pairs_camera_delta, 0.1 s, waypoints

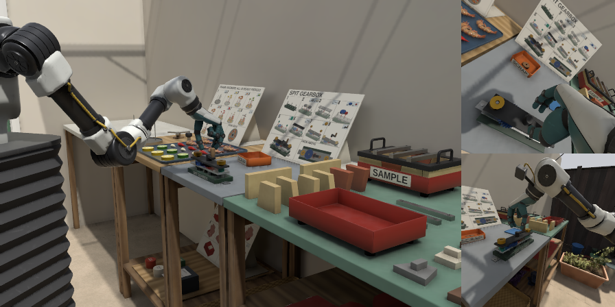R -75 -27 1516, 2 98 21, 88 -11 46, 33, tips 15 22 124, 25 70 125, 6 71 126, -10 40 60, -22 40 54. Base. Camera 386, -1 -98 -20

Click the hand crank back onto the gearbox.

position x=-16 y=-59 z=-22 rotation rx=-0.2 ry=-0.1 rz=+0.2 grip=+2 thumb thumb_x=+0 thumb_y=+0 thumb_z=+0 index index_x=-1 index_y=+2 index_z=+0 middle middle_x=+1 middle_y=+1 middle_z=+0 ring ring_x=+0 ring_y=+0 ring_z=+3 little little_x=+1 little_y=-2 little_z=+3 | base forward=+0 left=+0 turn_left=+0.0
